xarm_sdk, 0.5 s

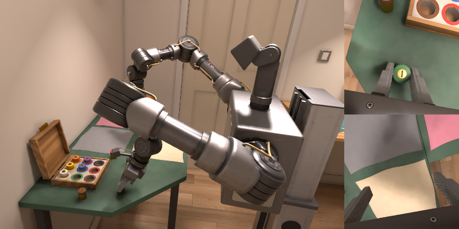R 569 -304 150, 0 0 -100, 0 -100 0, 110. L 490 97 29, 46 6 -88, 12 -99 0, 28. Base. Camera 204 772 642, 15 -90 -40, -98 -19 7
right.set_servo_cartesian([569.3, -304.0, 150.5, -180.0, 0.1, 0.0])
right.set_gripper_position(850)
left.set_servo_cartesian([489.9, 97.3, 28.6, -179.9, -27.9, 6.8])
left.set_gripper_position(218)
base.move(0.0, 0.0, 0.0)

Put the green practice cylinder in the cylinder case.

right.set_servo_cartesian([569.4, -303.7, 150.5, -180.0, 0.1, 0.0])
left.set_servo_cartesian([492.2, 97.0, 41.2, -180.0, -27.9, 6.8])
left.set_gripper_position(2)
